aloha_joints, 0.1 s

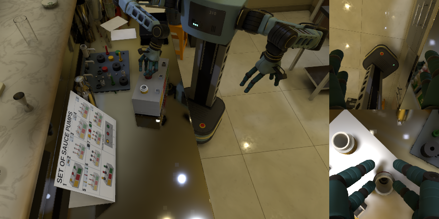R joints 109 44 -109 125 -110 83 17, 462 -158 177, 43 -17 -89, -39 -92 -1, 25, tips 19 -20 131, 19 20 131, -19 21 131, -19 -21 131. L joints 126 72 -100 99 -75 112 -15, 422 380 337, 0 0 -100, 73 -69 0, 112, tips 19 66 131, 19 -66 131, -19 -66 131, -19 66 131. Torso joints 688. Base. Camera 1162 379 1000, -52 -31 -80, -51 86 0
[2.193, 1.259, -1.737, 1.721, -1.307, 1.963, -0.260, 1.00, 0.019, 0.066, 0.131, 0.019, -0.066, 0.131, -0.019, -0.066, 0.131, -0.019, 0.066, 0.131, 1.898, 0.766, -1.909, 2.190, -1.915, 1.455, 0.289, 0.22, 0.019, -0.020, 0.131, 0.019, 0.020, 0.131, -0.019, 0.021, 0.131, -0.019, -0.021, 0.131, 0.688, 0.000, 0.000, 0.000]

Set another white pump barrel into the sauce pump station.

[2.193, 1.259, -1.737, 1.721, -1.307, 1.963, -0.260, 1.00, 0.019, 0.066, 0.131, 0.019, -0.066, 0.131, -0.019, -0.066, 0.131, -0.019, 0.066, 0.131, 1.892, 0.767, -1.913, 2.190, -1.923, 1.449, 0.290, 0.22, 0.019, -0.021, 0.131, 0.019, 0.020, 0.131, -0.019, 0.012, 0.129, -0.019, -0.012, 0.129, 0.688, 0.000, 0.000, 0.000]
